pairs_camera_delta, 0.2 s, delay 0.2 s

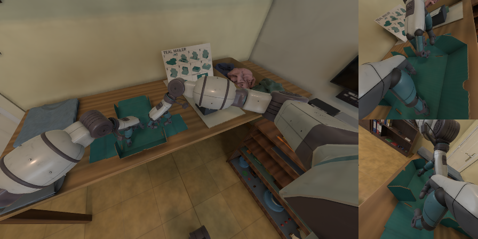R -108 38 694, 0 66 75, -93 28 -24, 20, tips 24 30 133, 25 87 135, 9 54 93. L -244 88 681, 0 66 75, -40 69 -60, 75, tips 21 7 154, 20 -122 154, 9 -56 79. Base. Camera 592, 0 -66 -75

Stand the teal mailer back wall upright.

R: position x=-1 y=-2 z=+1 rotation rx=-0.1 ry=+0.1 rz=+0.0 grip=-1 thumb thumb_x=+0 thumb_y=+0 thumb_z=+0 index index_x=+0 index_y=-1 index_z=+0 middle middle_x=+0 middle_y=+0 middle_z=+0 | L: position x=-1 y=+14 z=+12 rotation rx=-0.4 ry=+0.2 rz=+0.0 grip=-15 thumb thumb_x=+0 thumb_y=-3 thumb_z=+1 index index_x=+1 index_y=+4 index_z=+1 middle middle_x=+0 middle_y=+1 middle_z=+2 | base forward=+0 left=+0 turn_left=+0.0
